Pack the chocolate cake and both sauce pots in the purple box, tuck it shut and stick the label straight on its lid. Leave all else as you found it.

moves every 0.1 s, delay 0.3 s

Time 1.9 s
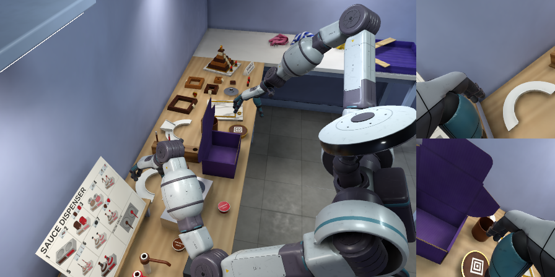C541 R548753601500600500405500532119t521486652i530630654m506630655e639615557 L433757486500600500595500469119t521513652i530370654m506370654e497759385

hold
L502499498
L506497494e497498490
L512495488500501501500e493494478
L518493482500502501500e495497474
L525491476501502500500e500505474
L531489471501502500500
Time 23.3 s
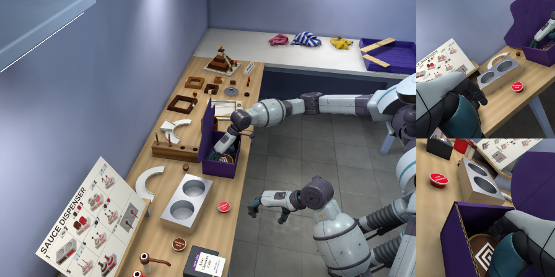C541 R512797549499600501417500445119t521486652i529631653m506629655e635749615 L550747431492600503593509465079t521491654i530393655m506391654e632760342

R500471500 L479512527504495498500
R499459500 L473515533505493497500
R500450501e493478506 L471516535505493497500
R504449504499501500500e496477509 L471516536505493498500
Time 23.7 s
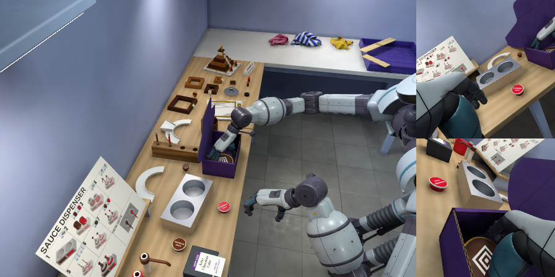C541 R513791549499600501417500445119t521486652i530629654m506629655e635748615 L546750436494600505595508469084t521495653i530390655m506390654e629762346

R509451510499503500500e503479513 L471516536506492498500
R517461520499505500500 L471517537506492498500
R525469531499507501500 L471517537506493498500
R531480538499508501500 L472519536505493498500
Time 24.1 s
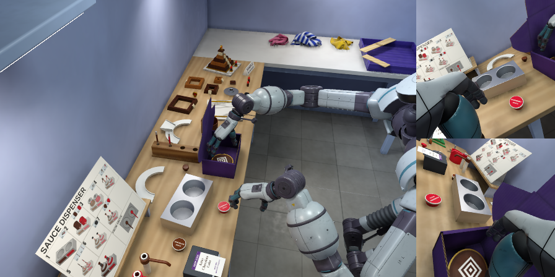C541 R513771551499600500416499446119t521486652i530629653m506629655e633739618 L533757451498599513598505480084t521495653i530390655m506390654e618769361

R534487542499508501500 L474520533505493498500
R535492542500508501500 L478518527505493498500
R535492542500509501500e547486526 L484515519503495499500
R535493542499509501500e549483525 L491509510502497500500
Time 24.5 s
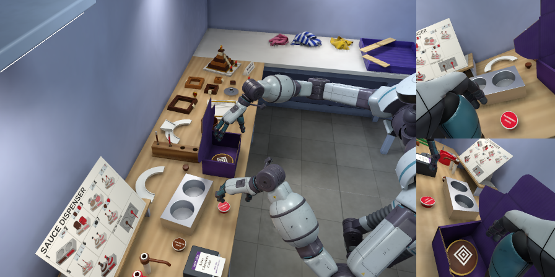C541 R524759565497600500411497455119t521486652i530629653m506629655e643734628 L521765467501598521600501491084t521495653i530390655m506390654e610775378

R535492542499509501500 L497503503
R536494542499508500500
R535492542499508501500
R535494542499509501500
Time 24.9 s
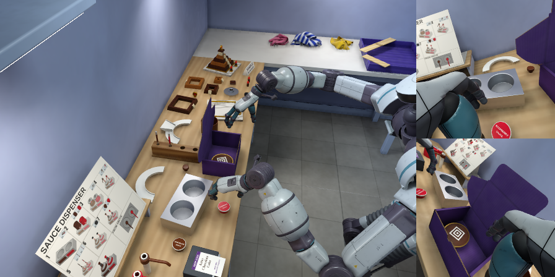C541 R539756584495600499405495468119t521486652i530629653m506629655e664728640 L514770474501597525600499497084t521495653i530390655m506390654e607777388

R535493543500509501500
R534493542500508501500
R534493541499508501500
R529494536499508500500
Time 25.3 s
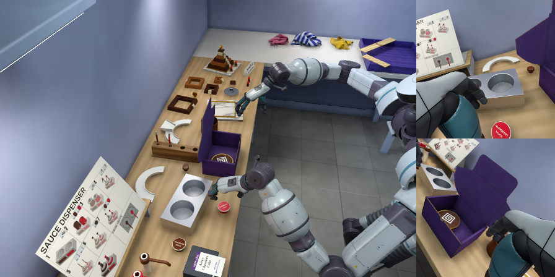C541 R554753602493600499402493481119t521486652i530629653m506629655e686720648 L514770474501597526600500497084t521495653i530390655m506390654e608778388

R521495526500506500500
R512498514
R505500506500501500500
hold
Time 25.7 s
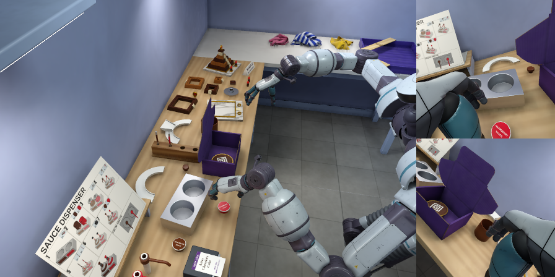C541 R567750619491600499401491493119t521486652i530629653m506629655e706706652 L515770474501597526600500497084t521495653i530390655m506390654e608778388

hold
hold
L499507503t500496500i500503500m500503500
L497516507m500501500
L495528511t501485500i500510500m500505500
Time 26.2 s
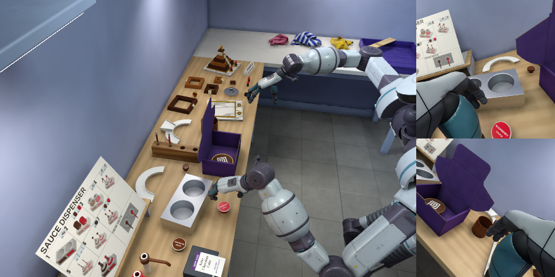C541 R569749622491600499401491494119t521486652i530629653m506629655e711702652 L514770474501597525600500497084t521495653i530390655m506390654e608778388

L493536513t500498500i500501500m500502500
L495539510t500492500i500506500m500504500
L497537506t499505500i500497500m499500500
L499532502m500499500
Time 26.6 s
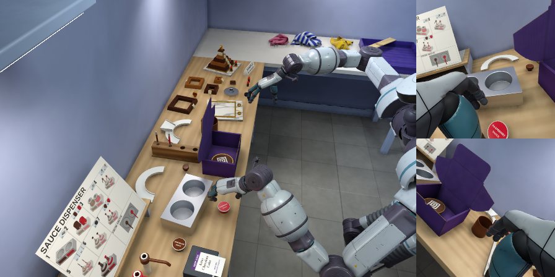C541 R569749622491600499401491494119t521486652i530629653m506629655e711702652 L513776477501597525600500497076t522489653i530394655m506392654e609780390

L500526500i500496500m500499500
L500517499t500503500
L500509500
hold
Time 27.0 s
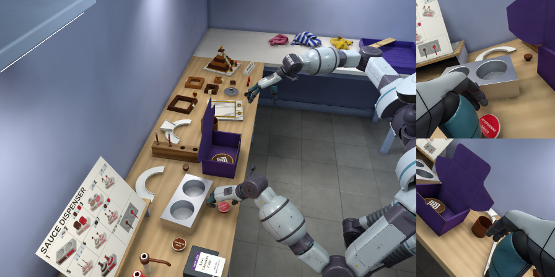C541 R569749622491600499401491494119t521486652i530629653m506629655e711702652 L512792480501597525600500497072t521488654i530396655m505394654e614785392

L500501500
L500500500
hold
Lt500499500i500502500m500502500
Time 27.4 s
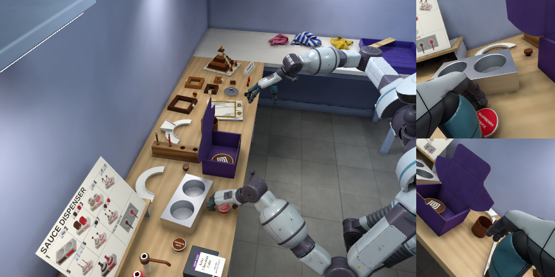C541 R569749622491600499401491494119t521486652i530629653m506629655e711702652 L512797480501597525600500497076t521490654i530394655m506394654e616787392

Lt500496500i500505500m500505500
hold
Lt500496500i500505500m500505500
Lt500496500i500505500m500505500
Li500505500m500505500
Lt500496500i500505500m500505500
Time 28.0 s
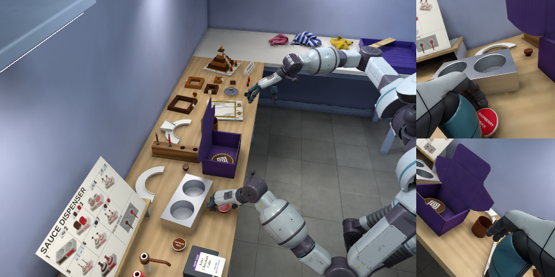C541 R569749622491600499401491494119t521486652i530629653m506629655e711702652 L512797480501597525600500497069t521487654i530398655m506398655e616787391

Lt500496500i500505500m500505500
Lt500496500i500505500m500505500
Lt500496500i500505500m500505500
Lt500496500i500501500m500505500
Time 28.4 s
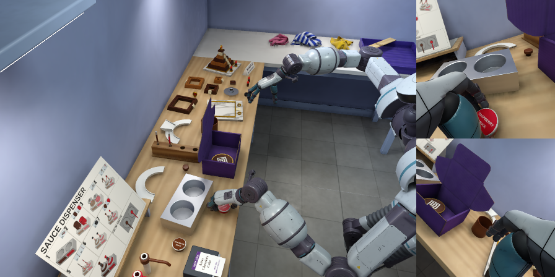C541 R569749622491600499401491494119t521486652i530629653m506629655e711702652 L512797480501597525600500497059t521483654i530404655m506404655e616787391

Lt500501500m500505500
Lt500498500i500502500m500501500
Lt500494499i500504499m500501499
Lt500489499i500506499m500501499
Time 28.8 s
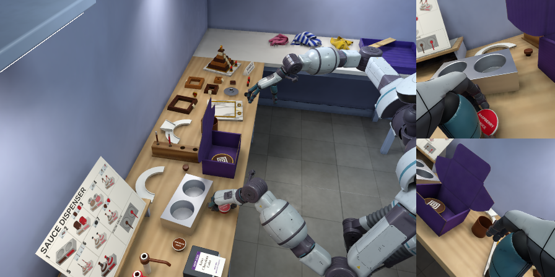C541 R569749622491600499401491494119t521486652i530629653m506629655e711702652 L512797480501597525600500497052t521481654i530407655m506409655e616787391

Lt500489499i500506499m500502499
Li500507499m500504499
hold
L500499500
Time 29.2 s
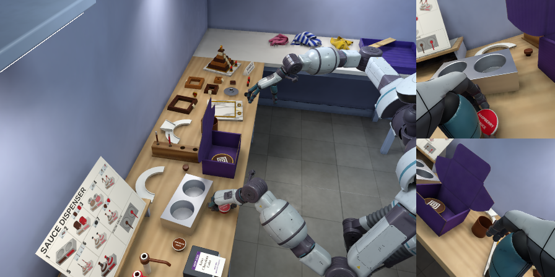C541 R569749622491600499401491494119t521486652i530629653m506629655e711702652 L512797480501597525600500497050t521480653i530408654m506409654e616787391

L500496500t501490498
L500490500
L500479500e491492498
L501468500
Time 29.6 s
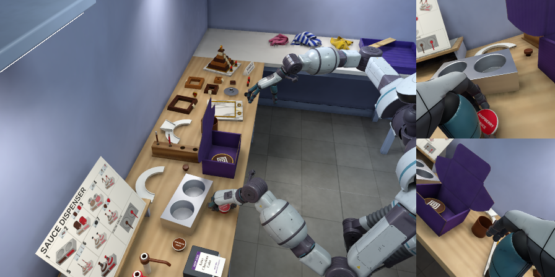C541 R569749622491600499401491494119t521486652i530629653m506629655e711702652 L512797480501597525600500497049t521479653i530409654m506410654e616787391

L500457501500501500500
L501452505500503500500
L502453515499507500500
L503459525499510500500
